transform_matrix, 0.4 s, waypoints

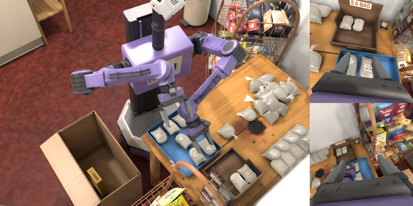R 494 -131 1097, 74 0 -67, -1 -100 0, 94. L 564 -7 844, 71 13 -69, 18 -98 0, 63. Base. Camera 988 -496 2178, -47 24 -85, 45 90 1
right matrix: 0.670 -0.006 0.742 0.494 -0.006 -1.000 -0.003 -0.131 0.742 -0.003 -0.670 1.097; gripper: 0.094
left matrix: 0.683 0.181 0.707 0.564 0.125 -0.983 0.131 -0.007 0.719 -0.002 -0.695 0.844; gripper: 0.063
base: 0.000 0.000 0.000

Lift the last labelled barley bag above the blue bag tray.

left matrix: 0.720 0.157 0.676 0.409 0.115 -0.988 0.107 -0.067 0.684 0.001 -0.729 0.837
